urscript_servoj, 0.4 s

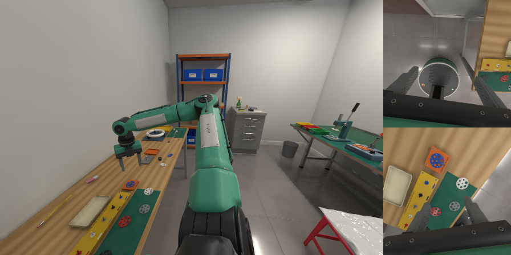R joints -18 116 10 102 113 -76 58, 500 -530 185, -1 0 -100, -68 -73 0, 66. L joints 114 14 -92 83 113 -97 70, 578 -12 313, 0 0 -100, 0 -100 0, 110. Torso joints 551. Camera 79 -92 583, 24 -91 -34, -97 -25 0
servoj([-0.3106, 2.0304, 0.1727, 1.7789, 1.9737, -1.3329, 1.0168]) # right
rq_move(103) # right
servoj([1.9936, 0.2439, -1.6041, 1.4416, 1.9684, -1.6899, 1.2158]) # left
rq_move(0) # left
set_torso([0.551])

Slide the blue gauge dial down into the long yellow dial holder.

servoj([-0.4830, 2.0788, 0.1979, 1.6630, 2.0084, -1.2218, 1.2263]) # right
rq_move(112) # right
